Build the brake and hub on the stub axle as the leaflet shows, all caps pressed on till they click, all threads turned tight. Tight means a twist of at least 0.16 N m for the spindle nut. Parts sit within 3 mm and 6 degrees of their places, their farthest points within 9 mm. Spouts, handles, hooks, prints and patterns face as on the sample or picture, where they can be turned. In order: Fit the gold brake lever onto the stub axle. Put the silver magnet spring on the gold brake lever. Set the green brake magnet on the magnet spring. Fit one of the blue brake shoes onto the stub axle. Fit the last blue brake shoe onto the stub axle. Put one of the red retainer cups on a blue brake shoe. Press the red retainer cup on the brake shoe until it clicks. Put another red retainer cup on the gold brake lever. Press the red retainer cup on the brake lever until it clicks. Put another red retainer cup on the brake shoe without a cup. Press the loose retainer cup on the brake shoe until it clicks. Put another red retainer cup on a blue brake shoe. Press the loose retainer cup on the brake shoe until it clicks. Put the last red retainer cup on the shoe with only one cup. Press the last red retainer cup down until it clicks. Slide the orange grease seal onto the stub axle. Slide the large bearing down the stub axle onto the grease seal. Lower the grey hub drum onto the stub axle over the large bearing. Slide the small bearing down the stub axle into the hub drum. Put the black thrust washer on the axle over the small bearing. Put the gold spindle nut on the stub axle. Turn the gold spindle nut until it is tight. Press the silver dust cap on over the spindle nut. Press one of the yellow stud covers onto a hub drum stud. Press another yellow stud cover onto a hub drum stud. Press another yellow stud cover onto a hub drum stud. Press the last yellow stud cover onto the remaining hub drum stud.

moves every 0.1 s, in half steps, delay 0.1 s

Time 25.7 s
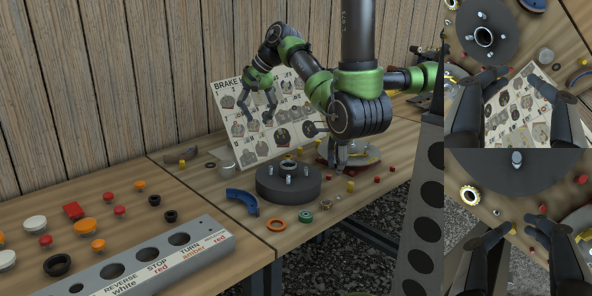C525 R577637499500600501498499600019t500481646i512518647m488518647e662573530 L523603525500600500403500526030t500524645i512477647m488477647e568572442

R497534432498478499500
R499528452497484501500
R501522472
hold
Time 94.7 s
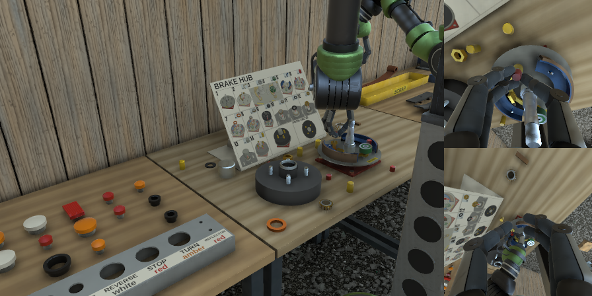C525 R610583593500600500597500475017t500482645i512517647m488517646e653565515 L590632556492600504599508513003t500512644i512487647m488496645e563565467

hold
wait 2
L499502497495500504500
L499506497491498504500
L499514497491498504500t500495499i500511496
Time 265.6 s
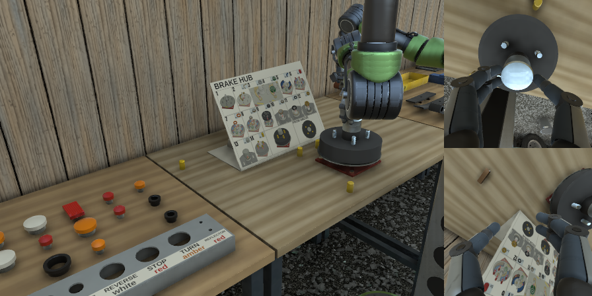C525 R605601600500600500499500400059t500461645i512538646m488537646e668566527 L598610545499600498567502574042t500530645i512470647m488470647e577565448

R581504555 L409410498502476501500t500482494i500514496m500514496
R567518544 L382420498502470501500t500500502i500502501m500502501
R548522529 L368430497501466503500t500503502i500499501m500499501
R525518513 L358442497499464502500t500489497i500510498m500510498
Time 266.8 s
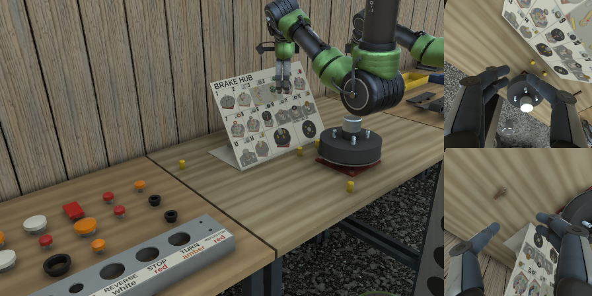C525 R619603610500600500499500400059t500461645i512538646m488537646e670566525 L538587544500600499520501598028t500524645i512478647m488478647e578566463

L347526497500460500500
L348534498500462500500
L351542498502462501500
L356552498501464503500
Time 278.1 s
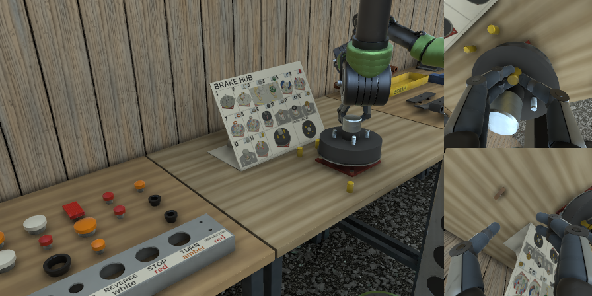C525 R619603610500600500499500400059t500461645i512538646m488537646e670566525 L602626557481598500598519504003t500508641i512486647m488488646e580565471

Lt500500501i500505497m500502498
Lt500512504i500494500m500492501
Lt500514504i500493500m500491501
Lt500514503i500493500m500491500
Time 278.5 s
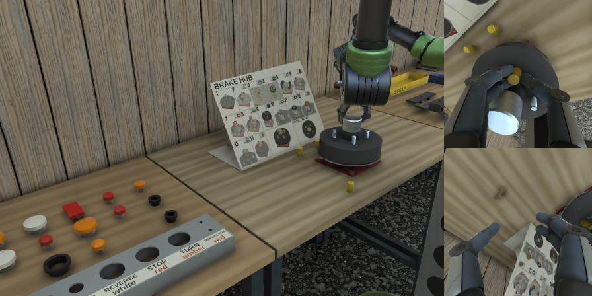C525 R619603610500600500499500400059t500461645i512538646m488537646e670566525 L602626557482598500598518504014t500514644i512483647m488484647e580565471

L500498496t500506501i500495500m500494500
Lt500501500i500499500m500498500
Lm500501500
hold
Lt500499500
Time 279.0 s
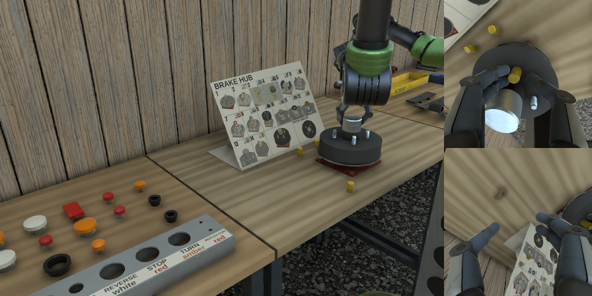C525 R619603610500600500499500400059t500461645i512538646m488537646e669566525 L602625557481598500598519504026t500522646i512479647m488479647e580565471

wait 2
L501484498
L497464498t500501500i500499500m500499500
L481436500501498498500
L460420501500498496500
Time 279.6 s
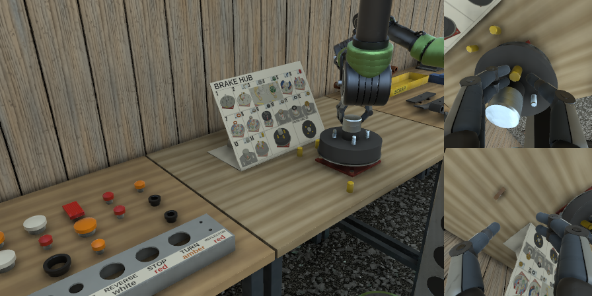C525 R619603610500600500499500400059t500461645i512538646m488537646e669566525 L601622557481598500598518504027t500523646i512478647m488479647e580565471

L425434503499494490500t500501500m500499500
L396466504499492486500
L376508506501492484500
L372540506501492484500
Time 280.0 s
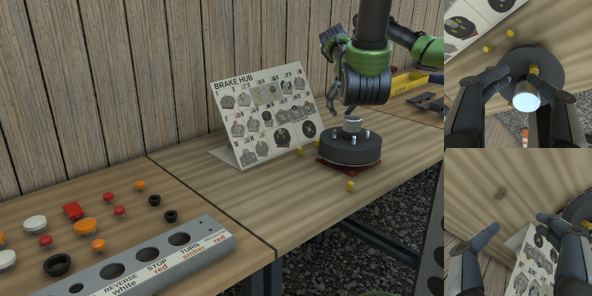C525 R619603610500600500499500400059t500461645i512538646m488537646e669566525 L590613558487599500599513507029t500524646i512478647m488478647e579565471

L377564505501492484500
L386580505499492486500
L401594505500492488500
L416600503499494490500
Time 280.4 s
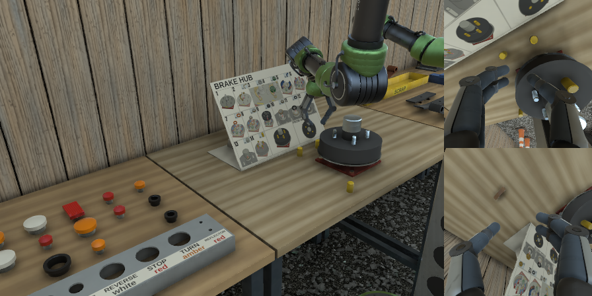C525 R619603610500600500499500400059t500461645i512538646m488537646e670566525 L570625559497600500599503511029t500524646i512478647m488478647e576565474

L441590501
L463570499500498496500
L482544498
hold
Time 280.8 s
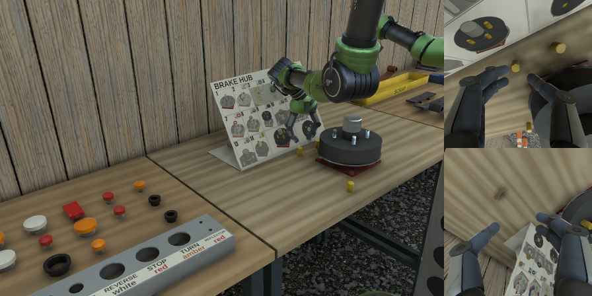C525 R618603610500600500499500400059t500461645i512538646m488537646e670566525 L562637559500600499599500513029t500524646i512478647m488478647e573564477

hold
hold
hold
L500514500
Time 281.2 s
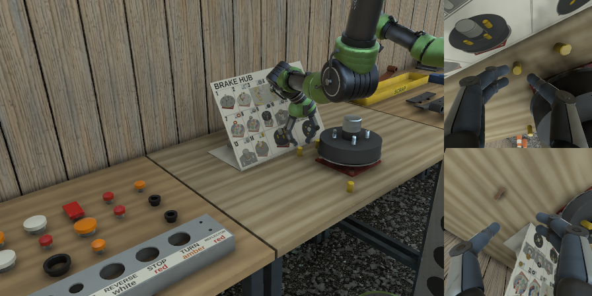C525 R619603610500600500499500400059t500461645i512538646m488537646e670566525 L562639559501600500599499513029t500524646i512478647m488478647e573564478

L500530500
L500542500
L501544498
L501534498
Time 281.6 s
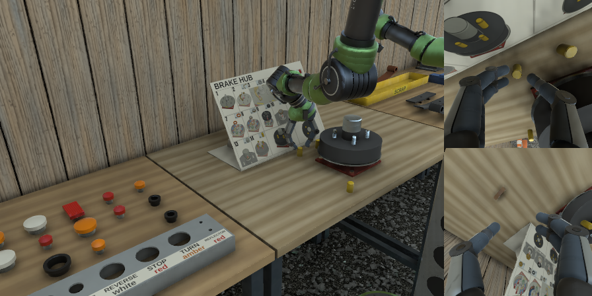C525 R619603610500600500499500400059t500461645i512538646m488537646e670566525 L562643560501600499599500513029t500524646i512478647m488478647e572564479

hold
hold
Lt500495500i500505500m500504500
Lt500494500m500505500
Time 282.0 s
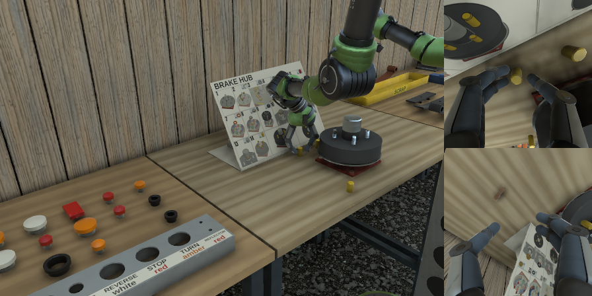C525 R619603610500600500499500400059t500461645i512538646m488537646e670566525 L562647560500600499599500513029t500524646i512478647m488478647e572564480

Lt500494500i500506500m500505500
Lt500494500i500506500m500505500
Lt500494500i500506500m500505500
Lt500494500i500506500m500505500
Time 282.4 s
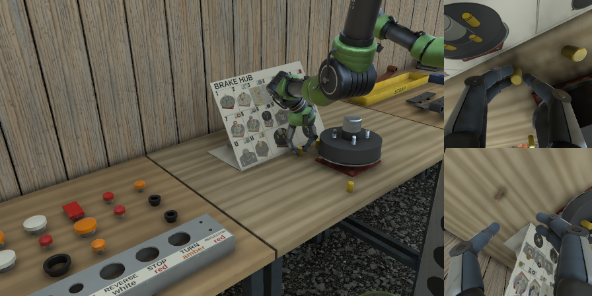C525 R619603610500600500499500400059t500461645i512538646m488537646e670566525 L562647560500600500599500513014t500516646i512485647m488484647e572564480

Lt500494500i500506500m500505500
Lt500493497i500505498m500505498
Lt500481490i500515493m500515493
Lt500470481i500524487m500524488
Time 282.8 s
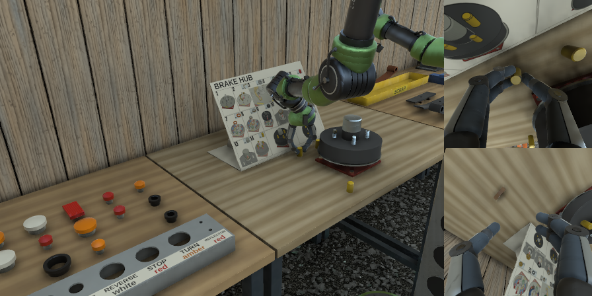C525 R619603610500600500499500400059t500461645i512538646m488537646e670566525 L562647560500600500599500513008t500512646i512488647m488486647e572564480

Lt500469479i500526485m500527486
Lt500470480i500527485
Lt500471481m500528485
Lt500472482
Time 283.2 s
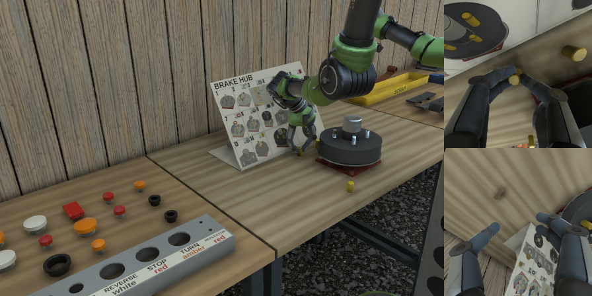C525 R619603610500600500499500400059t500461645i512538646m488537646e670566525 L562647560500600500599500513004t500509644i512488647m488487646e572564480

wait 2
L501482498502500501500
L502462497504504500500
L507432493509518501500
L514410485515538502500
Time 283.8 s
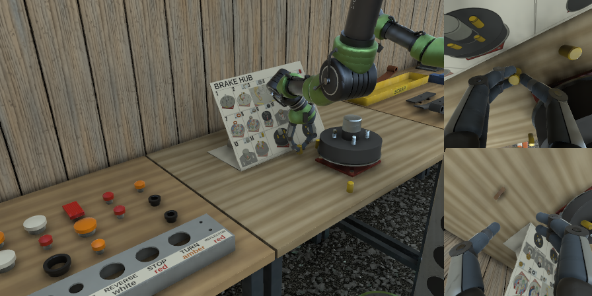C525 R619603610500600500499500400059t500461645i512538646m488537646e670566525 L562644559500600501599500512004t500509644i512488647m488487646e572564479

L521398478528562508500
L528400470539582512500
L533408466550592519500
L535418465553598525500
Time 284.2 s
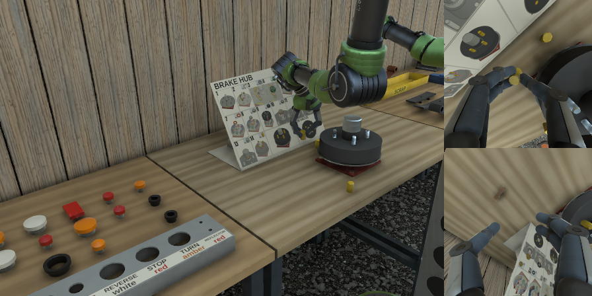C525 R619603610500600500499500400059t500461645i512538646m488537646e670566525 L565627556498598520596507475004t500509644i512489647m488487646e577566468

L536428464552600530500
L538434465546600535500
L538440465541600540500
L538442465536600545500t500472483i500528484
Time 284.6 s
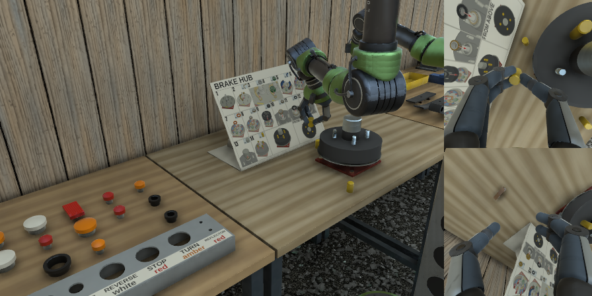C525 R619603610500600500499500400059t500461645i512538646m488537646e670566525 L570617552499590543573531439004t500509644i512489647m488487646e580566457

L538446465529602548500
L538450465521602550500
L539454467514602553500
L539458467511600554500
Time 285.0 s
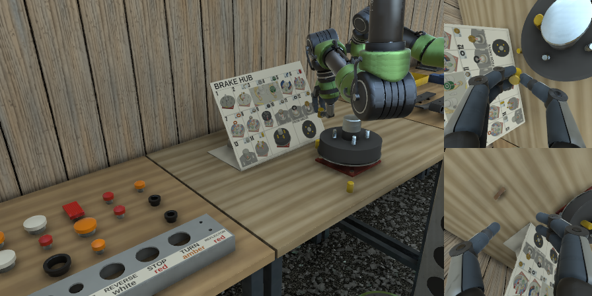C525 R619603610500600500499500400059t500461645i512538646m488537646e669566525 L577608547505582557514556418004t500509644i512489646m488487646e580564445

L539462467509600555500
L539466467510600553500
L539472467504600551500
L538476469499600551500t500473484m500529484
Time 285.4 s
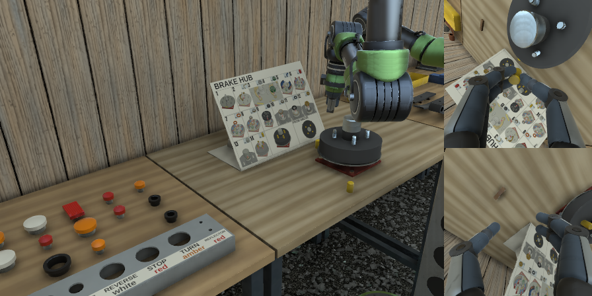C525 R619603610500600500499500400059t500461645i512538646m488537646e669566525 L582603543511582556461556426004t500509644i512489646m488487646e577563441

L538482469491602549500
L537488471488602547500
L536496473481604542500
L536506473476604539500
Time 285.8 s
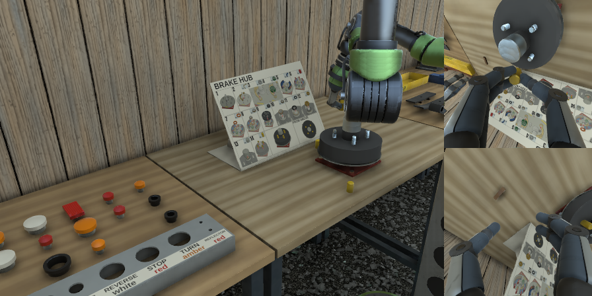C525 R618603610500600500499500400059t500461645i512538646m488537646e669566525 L588601539517588545417537459004t500510644i512489646m488487646e573562439

L535522474469604535500
L534538476465600530500
L529560480462588524500
L524576484463570517500
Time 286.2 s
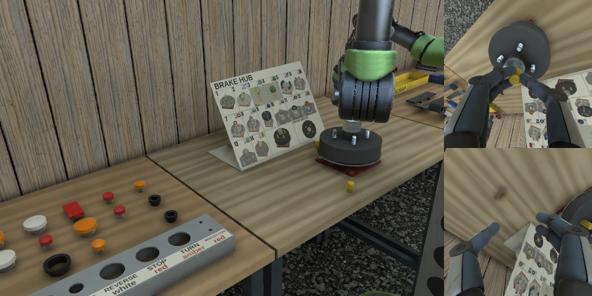C525 R619603610500600500499500400059t500461645i512538646m488537646e669566525 L593604534518596520402517506004t500510644i512489646m488487646e571563442

L516574489469548512500
L509560494474528508500
L505536496
L502518497
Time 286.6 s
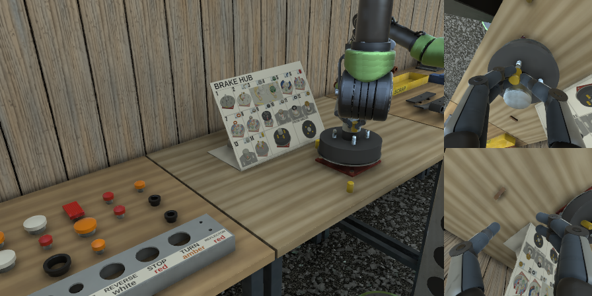C525 R619603610500600500499500400059t500461645i512538646m488537646e669566525 L596616533514599498406514530004t500510644i512489646m488487646e573565449

L502506497497500501500
hold
L501500498
hold
L501500498
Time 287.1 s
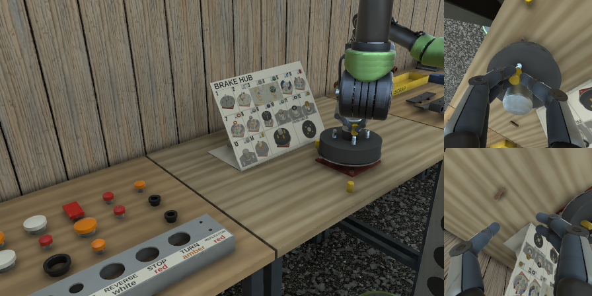C525 R619603610500600500499500400059t500461645i512538646m488537646e669566525 L596617532514599496406514530004t500510644i512489646m488487646e573565449

L501506498
L501512498499500502500
L501518498501500503500
L501520498
L502524497501500503500
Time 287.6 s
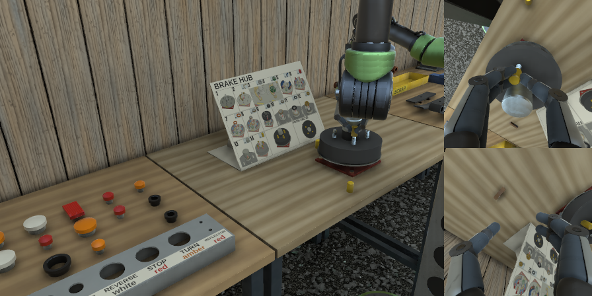C525 R619603610500600500499500400059t500461645i512538646m488537646e669566525 L596619533513599496405514530004t500510644i512489646m488487646e573565449

L502526497t500473485i500528483m500529483
L499528497500504500500
L498532499500506500500
L497540498
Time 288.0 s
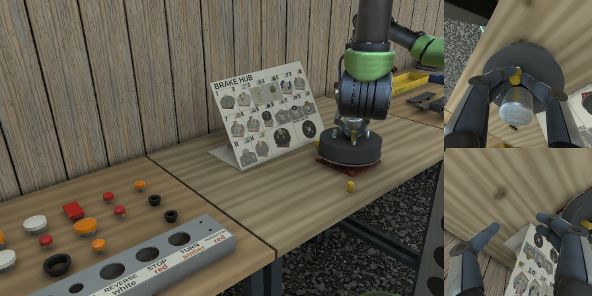C525 R619603610500600500499500400059t500461645i512538646m488537646e669566525 L596622533512599496405513530005t500510644i512489646m488488646e573565450

L498546499
L499538497
Lt500470480i500526487m500526488
L500528500500500500500
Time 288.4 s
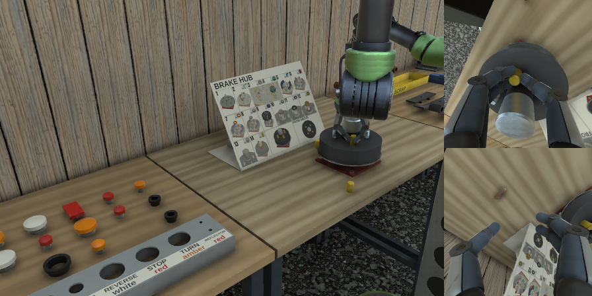C525 R619603609500600500499500400059t500461645i512538646m488537646e669565525 L596626532512599496406513532004t500510644i512489645m488488645e573564449

hold
hold
hold
L501514498
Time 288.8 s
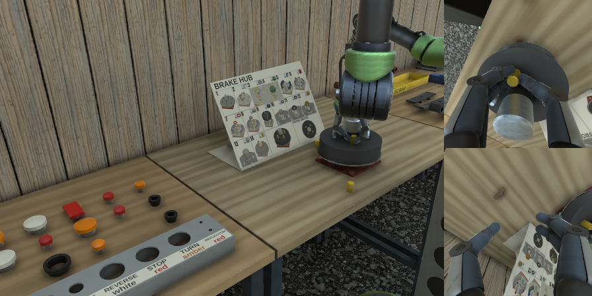C525 R618603609500600500499500400059t500461645i512538646m488537646e669566525 L595627532513599496406513532004t500507642i512487646m488486646e573565449

L501504498t500473484m500528487
L501496498
L503488499
hold
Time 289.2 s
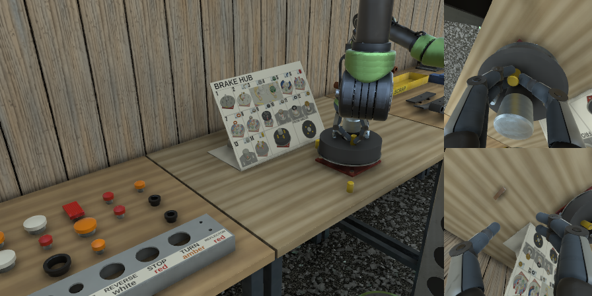C525 R619603610500600500499500400059t500461645i512538646m488537646e669566525 L595626533513599496406513532004t500508642i512487646m488486647e573565449

L502492497
hold
hold
L501494498
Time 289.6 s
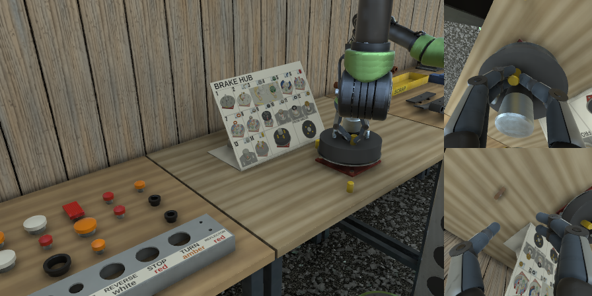C525 R619603610500600500499500400059t500461645i512538646m488537646e669566525 L596626533512599496406513532004t500508643i512488647m488486647e573565449

Lt500471482i500527486
Lt500477487i500521490m500521490
Lt500492496i500507497m500508497
Lt500501500i500499500m500499500
Lt500502500i500498500m500498500
Lt500503500i500497500m500497500
Lt500503500i500497500m500497500
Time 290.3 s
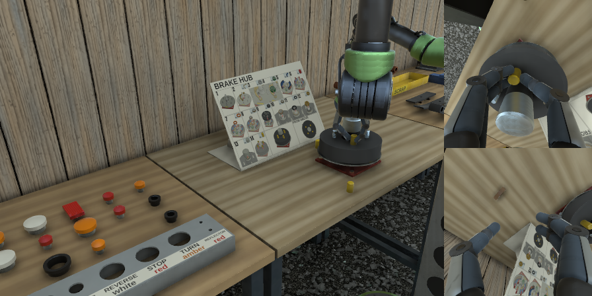C525 R619603610500600500499500400059t500461645i512538646m488537646e669566525 L596625533512599496406513532010t500511643i512485647m488483648e573565449

Lt500509501i500493499m500495499
Lt500508502
Li500496499m500498499
Lt500503501i500499500
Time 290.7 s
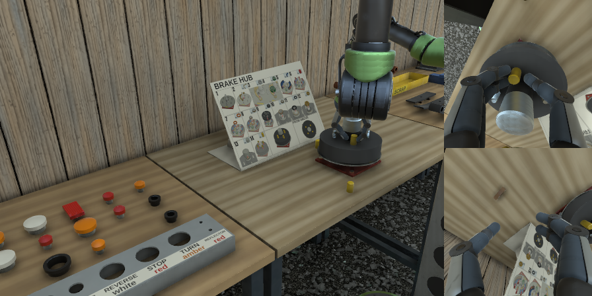C525 R619603610500600500499500400059t500461645i512538646m488537646e669566525 L596625533512599496406513532024t500520645i512478646m488479647e573565449

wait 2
L501480498t500501500
L499458497
L492422502503500499500
L479394508507496500500t500502500i500499500m500498500
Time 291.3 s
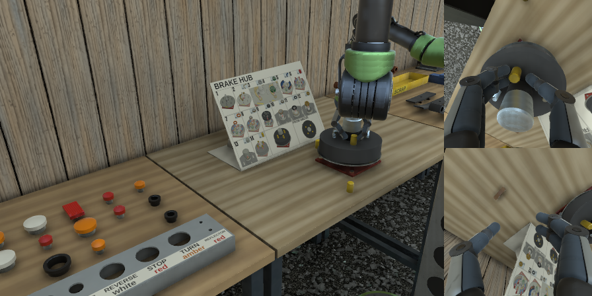C525 R619603610500600500499500400059t500461645i512538646m488537646e669566525 L596622533512599496406513532026t500522645i512479646m488479646e573565449

L458380523513484498500
L439386538520466498500m500499500
L432412550529442494500
L434442553539418491500
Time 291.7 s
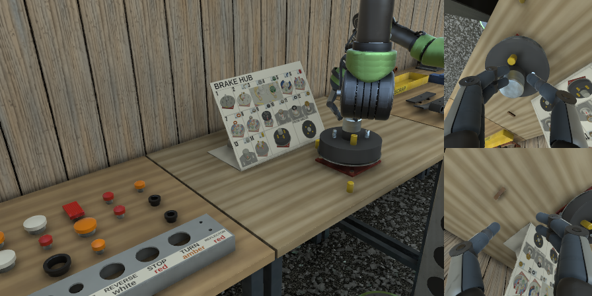C525 R619603610500600500499500400059t500461645i512538646m488537646e669566525 L590606536513599502404512527028t500523645i512478647m488477646e574565449

L444470553543404484500
L457490551543396480500
L467502546541394471500
L477510542536392464500
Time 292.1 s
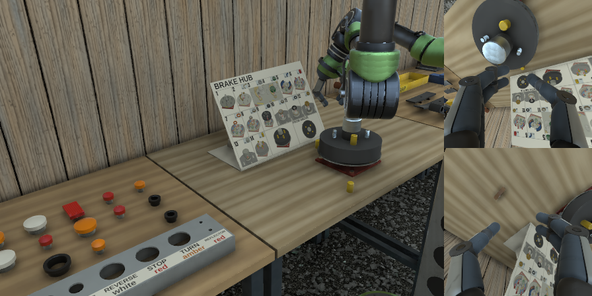C525 R618603610500600500499500400059t500461645i512538646m488537646e669566525 L581599545513595529403518484029t500524645i512478647m488478646e576565449

L482514541532392456500
L487518541526394450500
L491520541520396444500
L494522541514398438500
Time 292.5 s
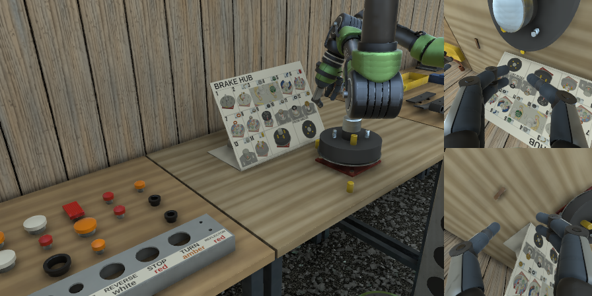C525 R619603610500600500499500400059t500461645i512538646m488537646e669566525 L577602553508584554438546437029t500524645i512478647m488478646e578565450

L498524538508400434500
L500524538500400432500
L503526537491400431500
L505528538484400431500
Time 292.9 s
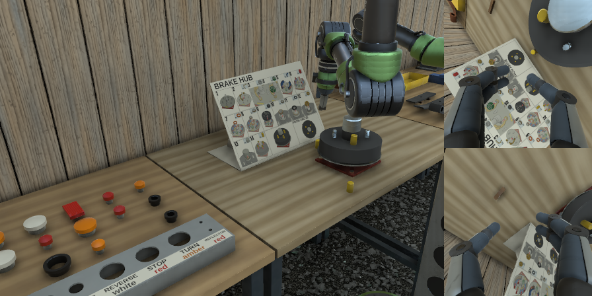C525 R619603610500600500499500400059t500461645i512538646m488537646e669566525 L577605560504579561497561421029t500524645i512478647m488478646e579565456

L506530536474400435500
L506532536468400438500
L509532536456400445500
L509534536447400453500
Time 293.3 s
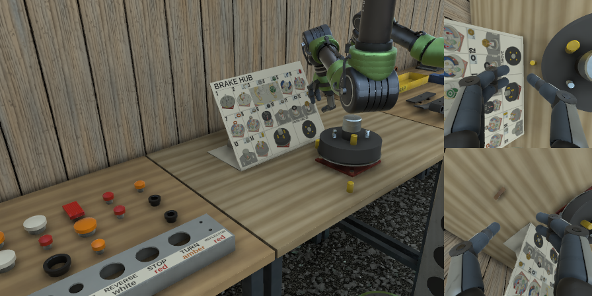C525 R619603610500600500499500400059t500461645i512538646m488537646e669566525 L577610565502584554551546427029t500524645i512478647m488478646e578566463

L510538534441400462500
L510544534439402470500
L510554530443406479500
L510566525450416486500
